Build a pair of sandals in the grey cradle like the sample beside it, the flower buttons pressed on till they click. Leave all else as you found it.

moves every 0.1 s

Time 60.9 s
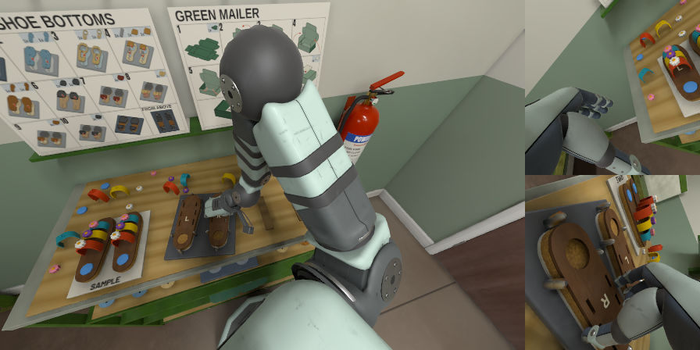C549 R466636319495595532401499488042t512504605i513579606m506538553r492536547e502523301 L370592244501600500567499425081t513510603i518411604m503411605r489410602e443512226 E459549

hold
R502493499i500497500
R502486499i500495501
R501482499t500502501i500494501
R501482499i500492501
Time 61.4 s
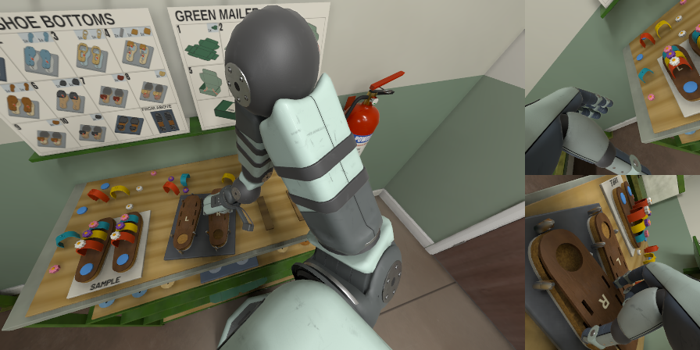C549 R466631319495595532401499488041t512503605i513577607m506538553r492536547e504520297 L370592244501600500566499425081t513510603i518411604m503411605r489410602e443512226 E459549

R501489499i500491501
R501496500i500491501
Ri501491501
Rt501506500i501491501
Ri501491500
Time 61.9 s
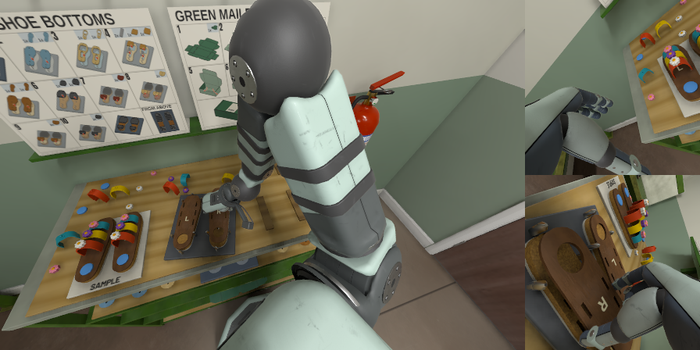C549 R466629319495595532401499488042t512501605i513573607m506538553r492536547e506518295 L370592244501600500566499425081t513510603i518411604m503411605r489410602e443512226 E459549

R501499499t500508500i500491500
R501499499499501500500t500509500
R500501499t500510500
R500502498498501499500t500511500e504500505
R500503497497502497500t500511500e510499510
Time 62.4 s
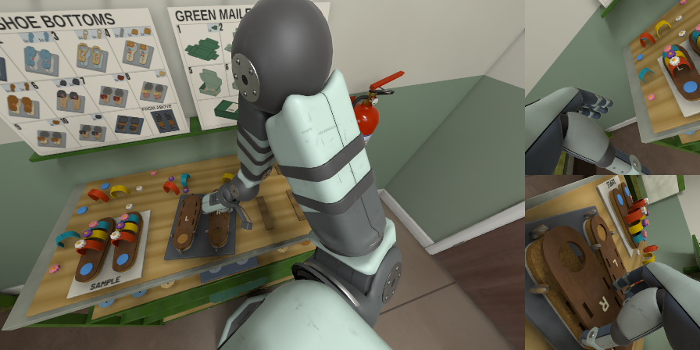C549 R466630319497596529401500489041t512501605i513572607m506538553r492536547e506518296 L370592244501600500567499425081t513510603i518411604m503411605r489410602e443512226 E459549

R499502497496504497500t500512500e514499513
R498500498495506497500t501512501e517500515
R497498499495507497500t501512501e521500518
R495494501495509497500t501512501e524501519
R495489503495511497500t501513501e526503520
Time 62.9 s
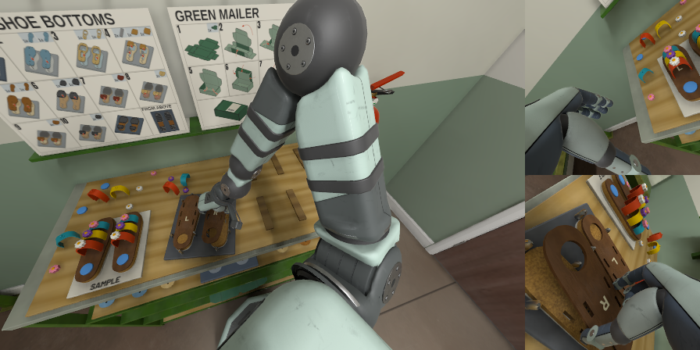C549 R464629318506598520400506502040t513503605i513574607m506538553r492536547e516518304 L370592244501600500566499425081t513510603i518411604m503411605r489410602e443512226 E459549

R494483507496513498500e528504520
R495477510497516500500t500513500e530506520
R497473514498518501500t500513500e531507519
R500468516498520502500t500513500e531509518
R504465518497522503500t500513500e531510517
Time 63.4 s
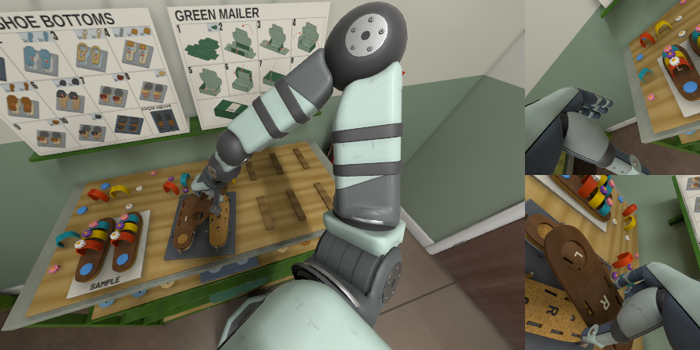C549 R462615325510599512406505533040t513504605i513575607m506538553r492536547e533521314 L370592244501600500566499425081t513510603i518411604m503411605r489410602e443512226 E459549

R508464519497523504500i501489501e529511515
R512464519497523505500e527511512
R514467517497521505500e524511510
R515470515497519504500e520511509
R515475512497517504500t500513499e517510507
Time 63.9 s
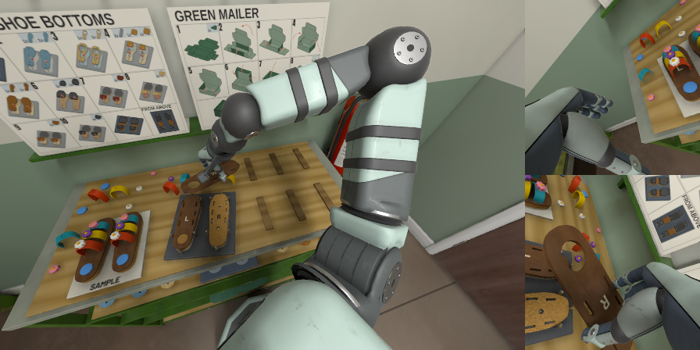C549 R468598334503600503425501566040t512504605i513575607m506538553r492536547e547527320 L370592244501600500566499425081t513510603i518411604m503411605r489410602e443512226 E459549

R514481509497514504500e513507504
R511487506498510502500e508505503
R506492503499505501500t501513500
R502497500i500488500
hold
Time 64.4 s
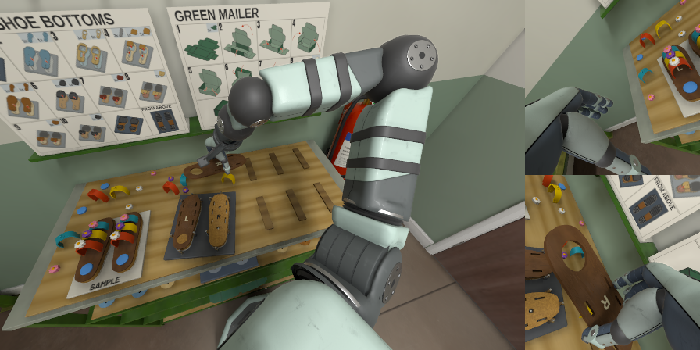C549 R471593336500600499434501575039t512504605i513575607m506538553r492536547e552529322 L370592244501600500567499425081t513510603i518411604m503411605r489410602e443512226 E459549

hold
hold
Ri500489501
hold
Rt501513500
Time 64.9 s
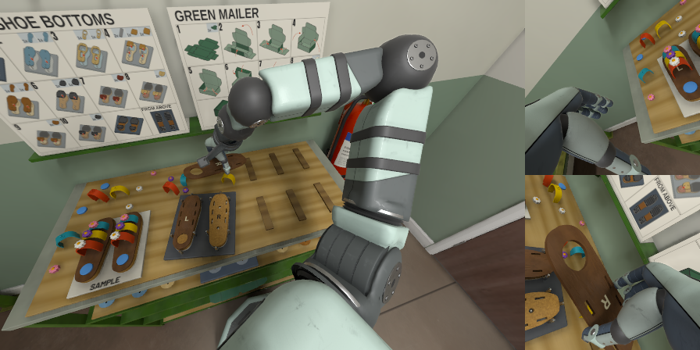C549 R471593336500600500433501575039t512505605i513576607m506538553r492536547e552529322 L370592244501600500567499425081t513510603i518411604m503411605r489410602e443512226 E459549

Rt501513500 B501501500
B501503500
B502504500
B502505500
B503506500
